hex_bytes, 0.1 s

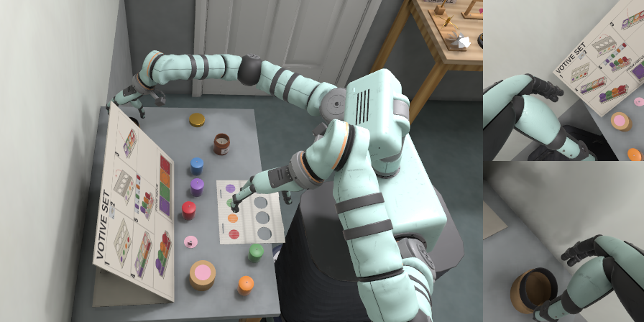R -218 1000 853, 0 100 0, -99 0 -14, 72, tips 13 -3 104, 18 81 105, 3 82 105. L 121 687 404, 0 100 0, 99 0 14, 81, tips 13 10 103, 18 -89 104, 3 -90 105. Camera 1881, 10 81 58, 99 -12 0

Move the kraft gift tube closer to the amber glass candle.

7F77FE88B8057F380F1AD800800800800800800800800800800800800800800800000800800800800800800800800800
